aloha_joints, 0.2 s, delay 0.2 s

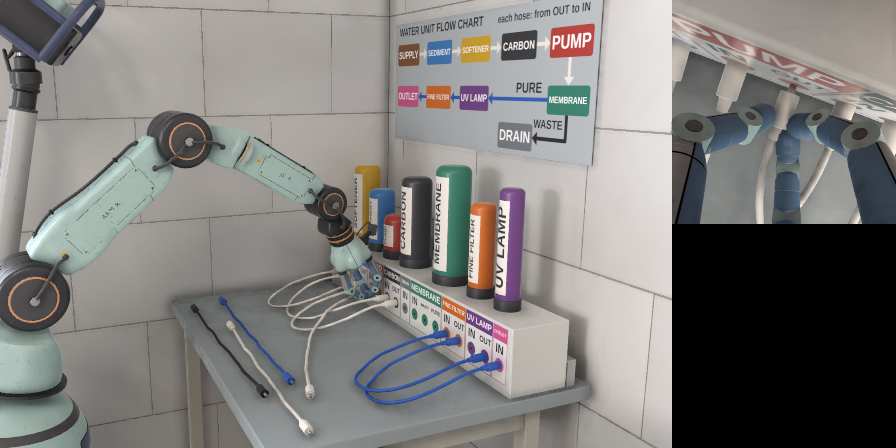R joints -8 30 79 1 32 106, 666 96 55, 45 9 -89, -12 -98 -16, 6, tips 0 -15 145, 4 8 144, -6 7 142. Torso joints 128. Base. Camera 4 -1270 523, 39 90 -20, 92 -39 0
[-0.132, 0.529, 1.383, 0.014, 0.551, 1.843, 0.04, 0.000, -0.015, 0.145, 0.004, 0.008, 0.144, -0.006, 0.007, 0.142, 0.128, 0.000, 0.000, 0.000]

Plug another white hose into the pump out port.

[-0.128, 0.563, 1.323, 0.016, 0.575, 1.839, 0.25, 0.000, 0.019, 0.121, -0.027, -0.016, 0.106, 0.024, -0.014, 0.110, 0.128, 0.000, 0.000, 0.000]
